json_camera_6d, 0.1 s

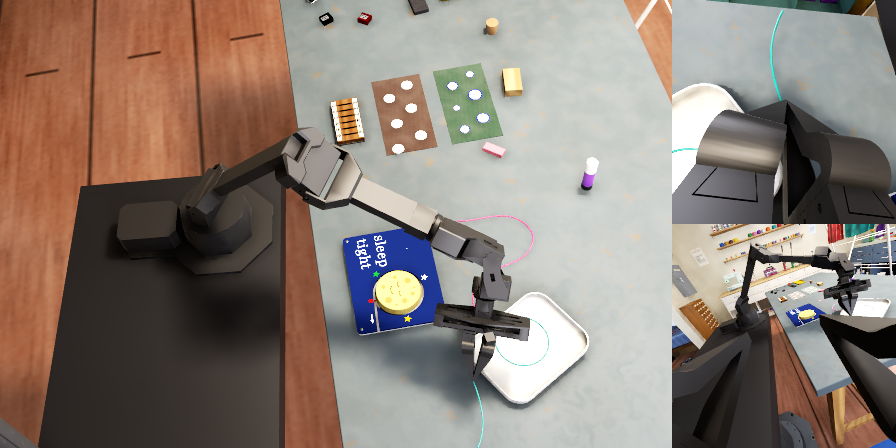R -22 397 1104, 10 -80 59, 99 4 -12, 66. L 224 243 1373, -9 95 29, -97 -15 17, 0. Camera 2197, -11 -53 -84
{"right": {"position": [-0.022, 0.397, 1.104], "rotation": [-0.071, -0.600, -0.797, 0.993, 0.036, -0.116], "gripper": 0.066}, "left": {"position": [0.224, 0.243, 1.373], "rotation": [-0.208, 0.267, -0.941, -0.974, -0.149, 0.173], "gripper": 0.000}}

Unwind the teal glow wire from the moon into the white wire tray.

{"right": {"position": [-0.022, 0.397, 1.104], "rotation": [-0.071, -0.600, -0.797, 0.993, 0.037, -0.115], "gripper": 0.066}, "left": {"position": [0.221, 0.250, 1.381], "rotation": [-0.220, 0.266, -0.939, -0.970, -0.167, 0.180], "gripper": 0.000}}
